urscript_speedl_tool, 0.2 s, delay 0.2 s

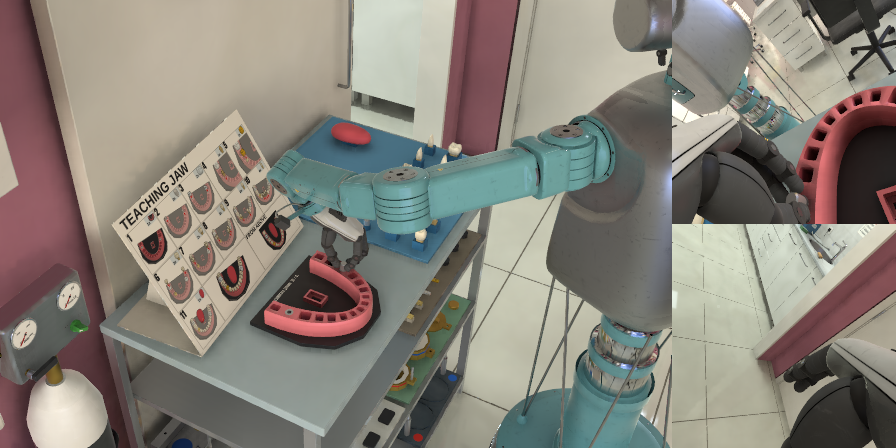R 730 861 1729, 0 100 0, -31 0 95, 96, tips 15 -12 123, 21 106 124, 4 106 125. L 23 1069 1210, 0 100 1, -99 0 14, 8, tips 16 -34 124, 23 -56 124, 6 -57 124. Base. Camera 1133, 0 63 78, 100 -1 0

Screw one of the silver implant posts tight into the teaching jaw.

speedl(in_tool([0.000, 0.000, 0.000, 0.00, 0.00, 0.00]), a=5) # right
rq_move(0) # right
set_thumb([0.000, 0.000, 0.000]) # right
set_index([0.000, 0.000, 0.000]) # right
set_middle([0.000, 0.000, 0.000]) # right
speedl(in_tool([0.000, 0.001, -0.004, 0.00, -0.01, -1.97]), a=5) # left
rq_move(225) # left
set_thumb([0.000, 0.000, 0.000]) # left
set_index([0.000, 0.000, 0.000]) # left
set_middle([0.000, 0.000, 0.000]) # left
set_base([0.000, 0.000, 0.00])
